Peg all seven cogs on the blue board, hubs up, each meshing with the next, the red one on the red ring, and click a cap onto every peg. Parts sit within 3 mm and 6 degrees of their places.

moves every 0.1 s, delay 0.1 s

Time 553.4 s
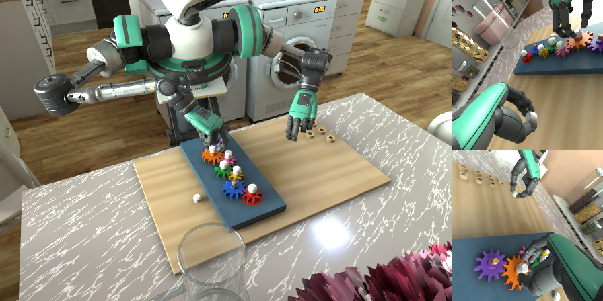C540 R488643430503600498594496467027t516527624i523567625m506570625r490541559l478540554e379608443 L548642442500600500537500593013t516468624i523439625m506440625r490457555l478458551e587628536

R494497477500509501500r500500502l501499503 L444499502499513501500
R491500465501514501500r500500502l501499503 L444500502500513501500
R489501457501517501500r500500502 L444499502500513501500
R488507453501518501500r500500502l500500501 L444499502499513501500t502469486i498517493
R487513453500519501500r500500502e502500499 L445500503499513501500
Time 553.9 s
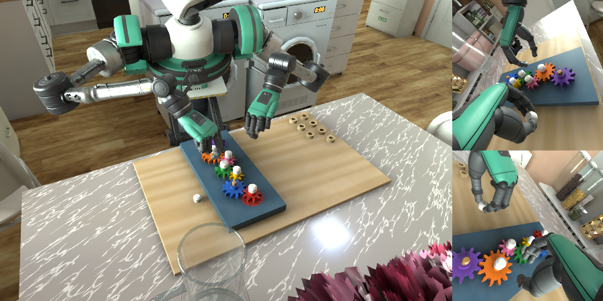C540 R484641416502600499586498450028t515525624i523568625m507568625r490541564l479539559e379607443 L518642444499600499558501582013t516468624i523439625m506440625r490457555l478458551e580636519

R488520455500518501500 L447500503499513501500
R489522459499517501500r500499501 L451499502499512501500
R492520470500512501500 L463499502499509501500
R495513482500508501500 L477500501500505500500
R498506492 L490500501500502500500
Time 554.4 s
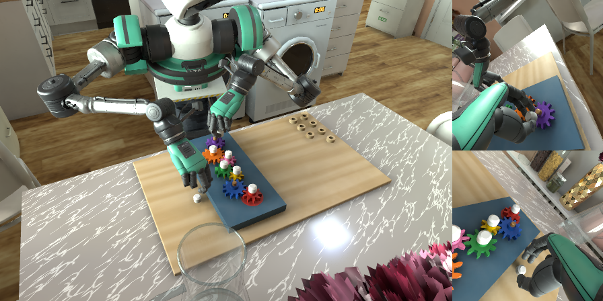C540 R478650395500600500568500426028t515525624i523568625m507568625r490540566l479539559e381610442 L492642445499600498574502567012t515468624i525440625m506440625r490457555l478458551e569640502

hold
R500500500499500500500
hold
R500501500
R500505500 L499501500
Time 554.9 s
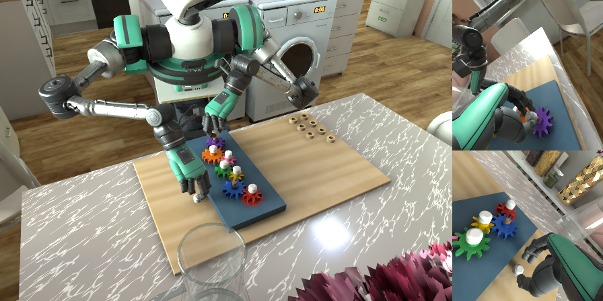C540 R478652392499600500565500424028t515525624i523568625m507568625r490540566l479539559e382610442 L490642445499600498575502566012t515468624i525441625m506440625r490457555l478458551e567641500

R500510500 L499503500
R500513501 L500505501
R500512501 L500506501
R500509500 L500507501
R500506500t500502500i500497500m500497500 L500508500
